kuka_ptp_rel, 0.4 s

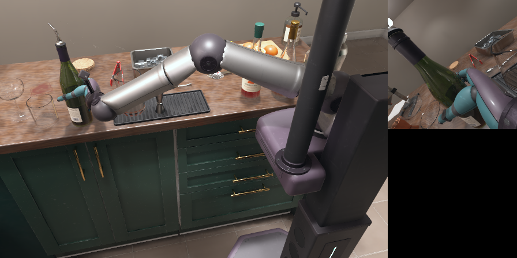R joints -75 72 -2 49 83 -50 20, 435 729 134, 48 83 -29, 87 -50 0, 96, tips 15 -11 123, 21 107 124, 4 106 125, -13 106 121, -28 105 102. Torso joints 806. Camera -548 518 740, 74 -16 -65, -22 -98 0

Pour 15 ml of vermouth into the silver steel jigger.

PTP_REL {A1 -1.25, A2 -13.28, A3 -0.18, A4 14.40, A5 -1.57, A6 -1.24, A7 2.65}
SET_thumb({thumb_x 0.0, thumb_y -0.6, thumb_z -0.9})
SET_index({index_x 0.1, index_y -1.0, index_z 0.0})
